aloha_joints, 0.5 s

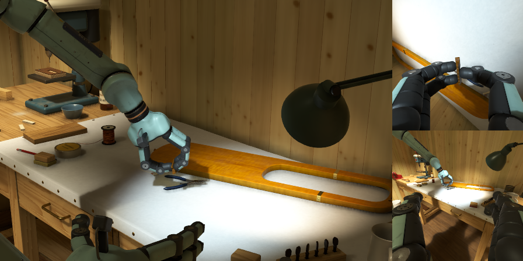R joints 12 16 -5 122 44 91 -76, 508 -110 238, 19 98 -8, 98 -19 -4, 152, tips 0 -92 177, 15 90 178, -15 90 178. L joints 51 6 23 120 -39 19 -15, 537 524 84, 51 15 -85, -86 13 -49, 2, tips 0 14 158, 15 -11 159, -15 -9 160. Torso joints 446. Camera 604 -884 664, -1 95 -32, 100 1 1
[0.890, 0.097, 0.393, 2.089, -0.689, 0.338, -0.264, 0.01, 0.000, 0.014, 0.158, 0.015, -0.011, 0.159, -0.015, -0.009, 0.160, 0.216, 0.285, -0.085, 2.136, 0.766, 1.590, -1.333, 1.00, 0.000, -0.092, 0.177, 0.015, 0.090, 0.178, -0.015, 0.090, 0.178, 0.446]

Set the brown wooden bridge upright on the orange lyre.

[0.983, 0.329, 0.483, 1.710, -0.736, 0.530, -0.659, 0.00, 0.000, 0.010, 0.156, 0.015, -0.008, 0.158, -0.015, -0.006, 0.158, 0.217, 0.286, -0.085, 2.136, 0.766, 1.590, -1.335, 1.00, 0.000, -0.092, 0.177, 0.015, 0.090, 0.178, -0.015, 0.090, 0.178, 0.447]
